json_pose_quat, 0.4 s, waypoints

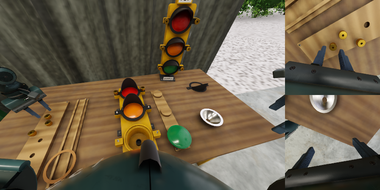R 321 -449 1022, 0 1 -100, 79 -61 -1, 110. L 368 510 918, 0 -1 -100, -91 42 -1, 37. Base. Head 3 44. Camera 111 4 1307, 72 4 -69, 5 -100 0
{"right": {"position": [0.321, -0.449, 1.022], "rotation": [0.004, -0.898, -0.441, 0.001], "gripper": 0.110}, "left": {"position": [0.368, 0.510, 0.918], "rotation": [0.002, 0.537, -0.844, 0.006], "gripper": 0.037}, "base": [0.000, 0.000, 0.000], "head": [0.053, 0.767]}

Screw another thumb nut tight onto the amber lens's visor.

{"right": {"position": [0.321, -0.448, 1.022]}, "left": {"position": [0.366, 0.510, 0.888], "rotation": [0.001, 0.537, -0.844, 0.005]}, "head": [0.053, 0.765]}
